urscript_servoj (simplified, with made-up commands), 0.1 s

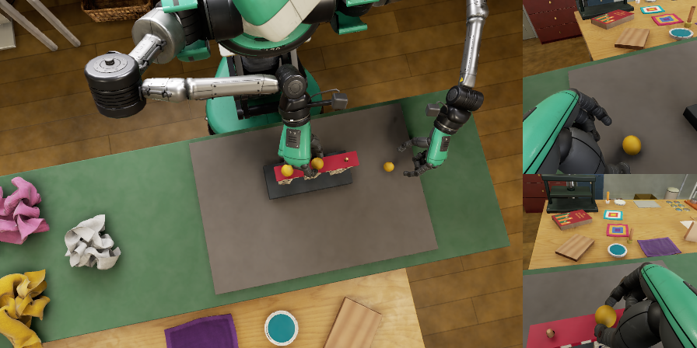R joints 145 29 -99 120 -102 79 -45, 487 37 1026, 25 45 -86, 87 -49 0, 13, tips 15 27 124, 15 66 125, 7 45 63, -10 43 56, -22 42 51. L joints 111 96 -100 118 -79 41 -153, 506 310 862, 1 -51 -86, -100 -1 -1, 35, tips 15 -12 124, 15 -81 125, 6 -43 74, -10 -40 66, -21 -39 60. Torso joints 141. Base. Camera 602 -119 1865, -13 3 -99, 19 98 0
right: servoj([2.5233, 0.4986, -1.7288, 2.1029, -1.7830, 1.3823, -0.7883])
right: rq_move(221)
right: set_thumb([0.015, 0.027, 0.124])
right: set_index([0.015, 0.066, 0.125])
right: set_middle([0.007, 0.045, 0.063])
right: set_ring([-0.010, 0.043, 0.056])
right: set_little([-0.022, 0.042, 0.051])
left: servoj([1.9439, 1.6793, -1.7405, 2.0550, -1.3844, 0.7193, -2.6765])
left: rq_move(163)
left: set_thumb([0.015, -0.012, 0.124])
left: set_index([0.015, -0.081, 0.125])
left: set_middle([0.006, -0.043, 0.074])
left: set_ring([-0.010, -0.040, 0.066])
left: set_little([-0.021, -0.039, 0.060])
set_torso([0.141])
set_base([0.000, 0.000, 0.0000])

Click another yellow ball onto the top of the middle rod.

right: servoj([2.5202, 0.4982, -1.7319, 2.1054, -1.7875, 1.3805, -0.7855])
right: rq_move(255)
right: set_thumb([0.015, 0.037, 0.122])
right: set_index([0.016, 0.057, 0.122])
right: set_little([-0.021, 0.042, 0.051])
left: set_index([0.015, -0.080, 0.125])
left: set_middle([0.007, -0.043, 0.074])
set_base([0.000, 0.000, 0.0002])
